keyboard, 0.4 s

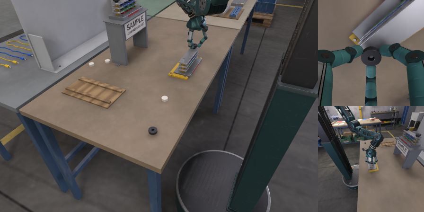R 184 539 1145, 0 100 0, -99 0 13, 32, tips 0 -24 152, 21 12 152, -21 12 152. Base. Camera 1442, -1 65 76, 100 2 0

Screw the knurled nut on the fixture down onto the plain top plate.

> f1 q48 z7 thumb 0 -3 1 index 4 3 1 middle -4 2 0
